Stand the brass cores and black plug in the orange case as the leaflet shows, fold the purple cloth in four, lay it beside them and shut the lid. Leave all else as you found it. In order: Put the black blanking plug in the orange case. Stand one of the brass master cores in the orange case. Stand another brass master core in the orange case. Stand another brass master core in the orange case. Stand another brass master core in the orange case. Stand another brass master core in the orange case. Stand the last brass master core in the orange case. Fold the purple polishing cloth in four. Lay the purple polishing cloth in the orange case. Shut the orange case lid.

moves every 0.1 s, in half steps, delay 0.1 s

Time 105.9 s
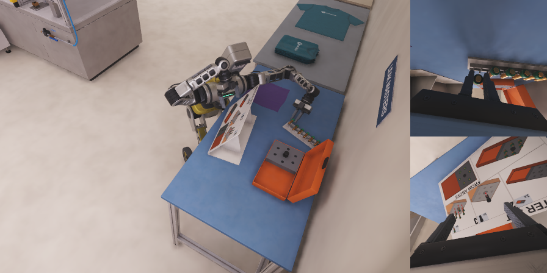C552 R550738501531590471568500573110e475723492 L659793523453569446566488426021e665772620

hold
hold
L495492482507508493500
L490482463514518481500
L485472445520528469500e518412408
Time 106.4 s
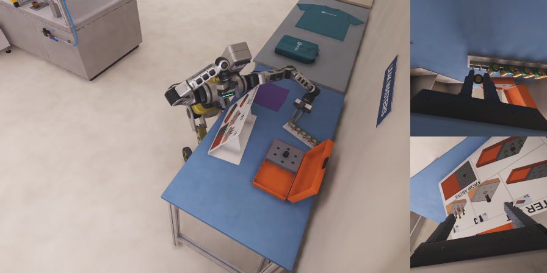C552 R550738501531590471568500573110e475723492 L658791519454575453560488421021e667766614

L483466435525532462500e506394387
L481462429524534457500e489392375
L480464427520534455500e474410375
L481464426518534454500e460424380
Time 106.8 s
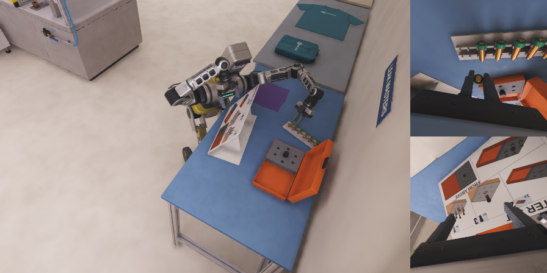C552 R550738501531590471568500573110e475723492 L654783504472593478534488407021e665744587

L480466424515534454500e448434383
L480468420511534452500
L481472419508534451500
L483480413507536452500
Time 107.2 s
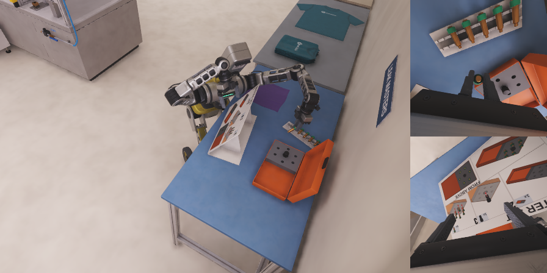C552 R550738501531590471568500573110e475723492 L650776486503600491504491400021e652732563

L484486407504536452500
L486492404498536451500
L489494401494536451500
L490496399491536451500
